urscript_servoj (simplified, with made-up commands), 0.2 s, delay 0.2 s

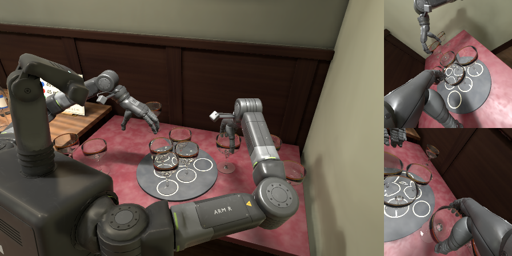R joints 96 48 -68 84 88 -71 -5, 617 -227 180, 0 0 -100, 77 64 -1, 89, tips 15 -6 124, 22 99 125, 4 97 125, -13 93 121, -28 94 108. L joints 93 43 -62 104 96 -76 -10, 497 102 196, 1 0 -100, -35 94 0, 96, tips 15 19 119, 21 -113 120, 4 -113 121, -13 -113 118, -28 -108 100. Torso joints 169. Base. Camera -135 -477 742, 74 40 -54, 48 -88 1
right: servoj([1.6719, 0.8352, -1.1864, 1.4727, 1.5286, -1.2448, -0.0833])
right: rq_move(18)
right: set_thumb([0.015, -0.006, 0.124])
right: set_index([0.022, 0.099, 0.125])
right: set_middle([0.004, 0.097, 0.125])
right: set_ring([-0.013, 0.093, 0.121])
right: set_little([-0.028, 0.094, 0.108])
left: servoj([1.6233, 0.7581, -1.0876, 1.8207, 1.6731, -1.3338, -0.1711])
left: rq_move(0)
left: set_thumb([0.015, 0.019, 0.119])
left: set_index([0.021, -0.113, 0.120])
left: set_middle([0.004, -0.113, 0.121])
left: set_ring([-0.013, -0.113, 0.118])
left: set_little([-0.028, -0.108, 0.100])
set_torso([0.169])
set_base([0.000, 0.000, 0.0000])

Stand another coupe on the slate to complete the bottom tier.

right: servoj([1.6779, 0.6549, -1.2354, 1.4404, 1.4244, -1.2059, 0.0679])
right: rq_move(59)
right: set_thumb([0.015, 0.008, 0.126])
right: set_index([0.021, 0.089, 0.127])
right: set_middle([0.004, 0.095, 0.125])
right: set_ring([-0.012, 0.090, 0.121])
right: set_little([-0.028, 0.095, 0.107])
left: servoj([1.5405, 1.0966, -1.0131, 2.0644, 1.8190, -1.3156, -0.2517])
left: set_index([0.021, -0.112, 0.120])
left: set_ring([-0.013, -0.114, 0.118])
left: set_little([-0.029, -0.111, 0.098])
set_torso([0.170])
